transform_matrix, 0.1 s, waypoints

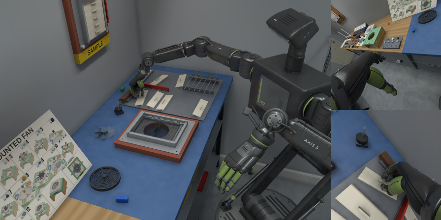R 434 -662 833, -19 11 -98, 83 -51 -22, 13, tips 15 33 124, 24 61 125, 6 60 125, -10 40 66, -21 39 59. L 441 250 1033, 0 0 -100, -100 0 0, 96, tips 15 12 123, 21 -106 124, 4 -106 125, -13 -107 122, -28 -104 102. Base. Camera 885 783 1744, -32 -76 -56, -91 41 -3
right matrix: 0.518 0.834 -0.189 0.434 0.855 -0.507 0.107 -0.662 -0.006 -0.217 -0.976 0.833; gripper: 0.013; thumb: 0.015 0.033 0.124; index: 0.024 0.061 0.125; middle: 0.006 0.060 0.125; ring: -0.010 0.040 0.066; little: -0.021 0.039 0.059
left matrix: 0.000 -1.000 -0.003 0.441 -1.000 0.000 0.002 0.250 -0.002 0.003 -1.000 1.033; gripper: 0.096; thumb: 0.015 0.012 0.123; index: 0.021 -0.106 0.124; middle: 0.004 -0.106 0.125; ring: -0.013 -0.107 0.122; little: -0.028 -0.104 0.102
base: 0.000 0.000 0.000

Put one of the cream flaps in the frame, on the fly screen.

right matrix: 0.526 0.830 -0.188 0.432 0.851 -0.514 0.109 -0.662 -0.006 -0.217 -0.976 0.829; gripper: 0.012
left matrix: 0.000 -1.000 -0.002 0.441 -1.000 0.000 0.001 0.250 -0.001 0.002 -1.000 1.033
